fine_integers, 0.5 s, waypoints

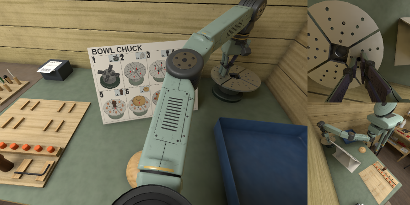R 791 -353 973, 0 0 -100, -8 100 0, 8. Base. Head -2 45. Camera 237 -3 1331, 71 -2 -71, -3 -100 0
79075,-35349,97339,1232,-31359,4,788,0,0,0,-345,7846

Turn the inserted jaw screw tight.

79173,-35377,97325,1176,-31396,12,2299,-3,-41,-2,-367,7859
